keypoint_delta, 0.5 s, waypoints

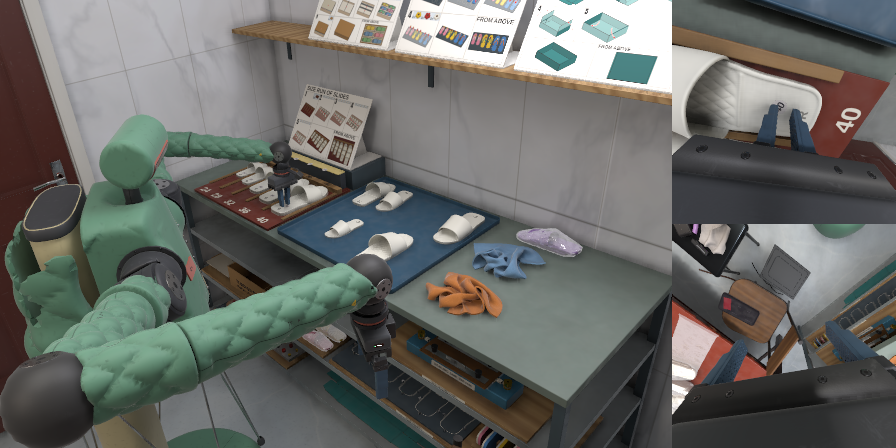R 10 768 797, 0 100 0, -23 0 97, 110. L -279 1000 1982, -4 100 -3, -73 -5 -68, 18. Base. Camera 1043, -4 49 87, 100 8 0

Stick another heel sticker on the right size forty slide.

R499500500501501500501500500 L497498493495502492525498520
